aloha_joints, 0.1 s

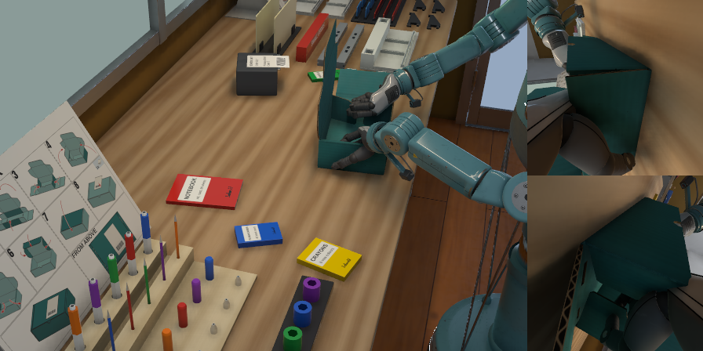R joints 27 36 -56 105 -16 -27 -19, 529 -111 44, 92 -14 -37, 14 99 -1, 0, tips 18 36 106, 19 51 108, 6 45 63. L joints 24 24 -33 99 47 -45 -80, 529 95 23, 73 -3 -68, 4 100 -1, 31, tips 15 -24 124, 21 -70 125, 4 -70 125. Torso joints 349. Base. Camera 471 1474 879, 14 -82 -55, -99 -17 1
[0.414, 0.426, -0.581, 1.723, 0.818, -0.782, -1.391, 0.32, 0.015, -0.024, 0.124, 0.021, -0.070, 0.125, 0.004, -0.070, 0.125, 0.466, 0.630, -0.972, 1.836, -0.281, -0.465, -0.336, 0.00, 0.018, 0.036, 0.106, 0.019, 0.051, 0.108, 0.006, 0.045, 0.063, 0.349, 0.000, 0.000, 0.000]

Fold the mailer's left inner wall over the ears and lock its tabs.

[0.394, 0.432, -0.593, 1.690, 0.837, -0.702, -1.463, 0.23, 0.015, -0.028, 0.124, 0.021, -0.066, 0.125, 0.004, -0.065, 0.125, 0.394, 0.590, -0.905, 1.783, -0.409, -0.368, -0.315, 0.00, 0.020, 0.054, 0.096, 0.023, 0.036, 0.096, 0.006, 0.045, 0.063, 0.348, 0.000, 0.000, 0.000]
